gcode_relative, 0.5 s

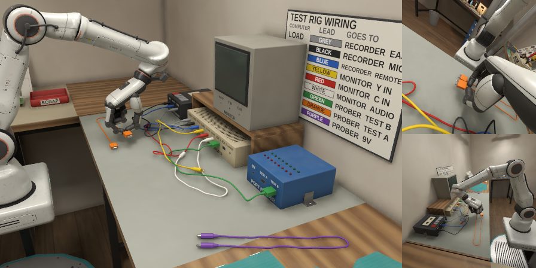R 454 22 36, -4 -6 -100, -100 -2 4, 0, tips 24 55 155, 27 77 157, 9 62 96, -14 59 85, -30 57 77. Base. Camera 223 -1093 519, 39 83 -40, 90 -43 0

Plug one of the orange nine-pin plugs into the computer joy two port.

G91 G1 X0.3 Y-0.8 Z2.2
M100 (middle) 0.0 0.9 -3.8
M100 (ring) 0.3 1.0 -3.4
M100 (little) -0.6 1.2 -2.8
